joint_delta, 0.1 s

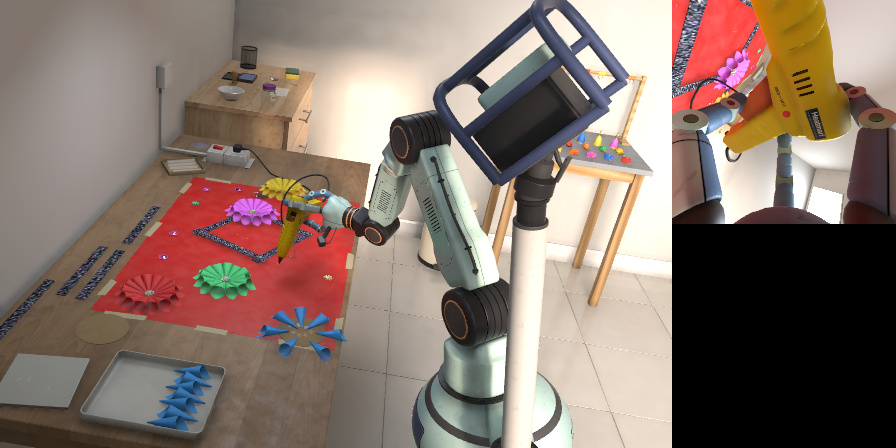R joints 59 31 122 -30 -68 10, 389 -487 941, 85 -52 -13, 20 7 98, 75, tips 0 -54 147, 61 32 148, -12 8 145. Torso joints 158. Base. Camera 218 1137 1722, 4 -89 -45, -99 -11 13

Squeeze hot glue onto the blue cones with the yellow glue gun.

R456546395714604565485t499511500i497498501m501492498
